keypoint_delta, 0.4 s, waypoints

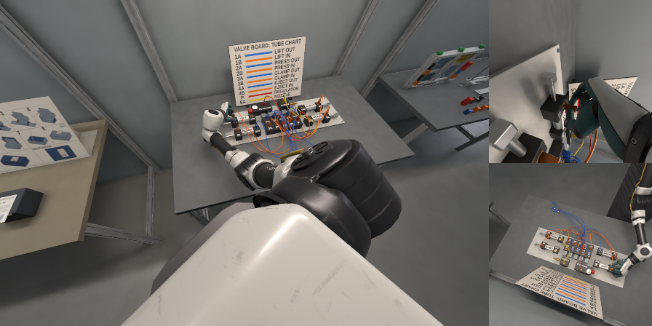R -51 636 649, 70 64 32, -41 -1 91, 2, tips 16 35 106, 18 58 108, 6 45 63, -10 43 56, -22 42 51. Base. Head -45 60. Camera 695, 0 87 50, 100 0 0

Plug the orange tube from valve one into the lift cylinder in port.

R504521497497500502501501494t505522487i505480486m500500500r500500499l501500500 B500500500
